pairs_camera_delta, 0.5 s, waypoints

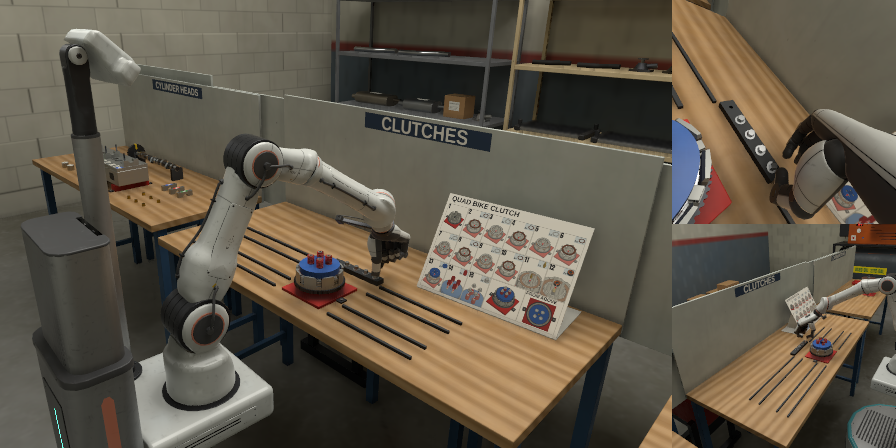R 134 145 1619, -1 92 39, 34 -36 87, 8, tips 25 46 155, 25 88 156, 9 62 105, -15 57 94, -31 56 85. Base. Camera 755, 2 -93 -36

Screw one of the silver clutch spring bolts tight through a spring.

position x=-9 y=+18 z=+10 rotation rx=+0.1 ry=+0.0 rz=-0.1 thumb thumb_x=+0 thumb_y=+0 thumb_z=+0 index index_x=+0 index_y=+0 index_z=+1 middle middle_x=+0 middle_y=+0 middle_z=+0 ring ring_x=+0 ring_y=+0 ring_z=-1 little little_x=+0 little_y=+0 little_z=+0 | base forward=+0 left=+0 turn_left=+0.0
